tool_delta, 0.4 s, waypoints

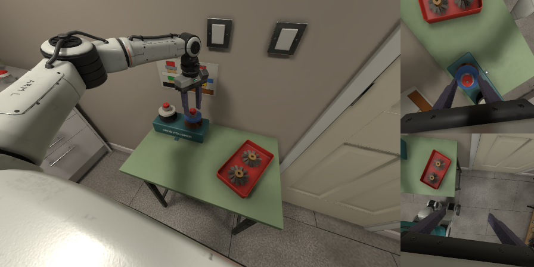R 383 172 34, 0 100 0, 93 0 -38, 128. L -36 385 503, 0 100 0, -73 0 -69, 61. Base. Head 22 48. Camera 546, 0 74 67, 100 0 0

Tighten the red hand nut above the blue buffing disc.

R501500500 L504506463500500455500 B500500500
